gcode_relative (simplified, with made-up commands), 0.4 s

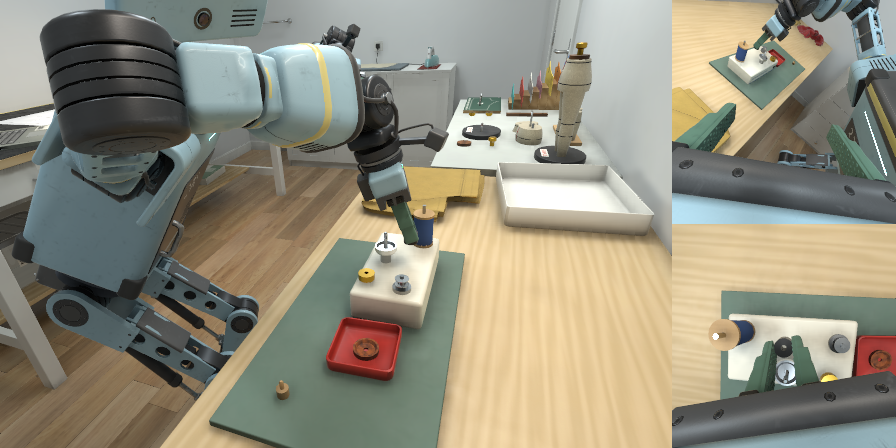R 528 -317 120, 33 -4 -94, -13 -99 -1, 20. L 446 102 281, -11 -89 -44, -96 -2 29, 110. Camera 397 -863 420, 2 89 -45, 100 -6 -6

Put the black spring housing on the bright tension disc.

T1 G91 G1 X-34.6 Y10.3 Z20.1 A0.0 B0.0 C0.0 S0.0
